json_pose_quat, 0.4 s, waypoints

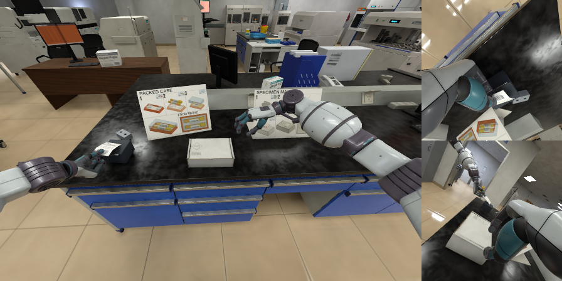R 759 -228 164, 4 43 -90, 5 90 43, 40, tips 21 28 153, 30 88 155, 6 88 155. L 707 468 120, 99 -14 -9, 9 -1 100, 0, tips 21 -53 153, 25 -68 155, 9 -55 79. Base. Camera 197 -7 624, 74 -7 -67, -9 -100 0
{"right": {"position": [0.759, -0.228, 0.164], "rotation": [0.013, 0.031, 0.975, 0.220], "gripper": 0.040, "thumb": [0.021, 0.028, 0.153], "index": [0.030, 0.088, 0.155], "middle": [0.006, 0.088, 0.155]}, "left": {"position": [0.707, 0.468, 0.120], "rotation": [0.508, 0.556, 0.485, 0.443], "gripper": 0.000, "thumb": [0.021, -0.053, 0.153], "index": [0.025, -0.068, 0.155], "middle": [0.009, -0.055, 0.079]}, "base": [0.000, 0.000, 0.000]}

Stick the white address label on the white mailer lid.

{"right": {"thumb": [0.022, 0.028, 0.153]}, "left": {"position": [0.697, 0.393, 0.159], "rotation": [0.504, 0.556, 0.503, 0.429], "thumb": [0.022, -0.064, 0.149], "index": [0.027, -0.057, 0.151], "middle": [0.009, -0.054, 0.080]}}
